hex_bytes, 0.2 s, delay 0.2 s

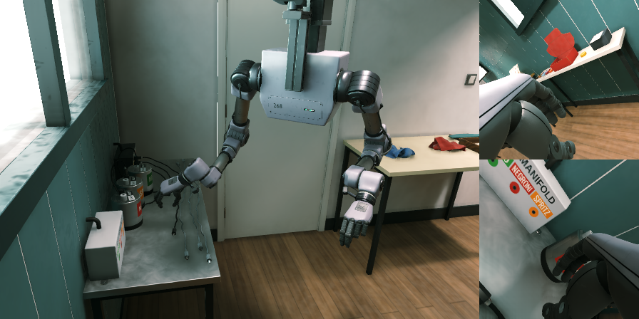R -290 764 1322, -19 95 25, -96 -13 -24, 40, tips 15 20 124, 23 74 125, 5 74 125, -11 40 66, -27 38 59. L 370 677 958, -15 95 -28, 55 32 77, 34, tips 15 -23 124, 23 -72 125, 5 -72 125, -11 -40 66, -27 -38 60. Base. Camera 878, 1 38 92, 100 -3 0

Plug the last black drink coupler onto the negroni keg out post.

8F179C8D58BD941893972800800800800800800800800800800800800800800800800800800800800800A47800800800800800800800800800800800800800800800800800800
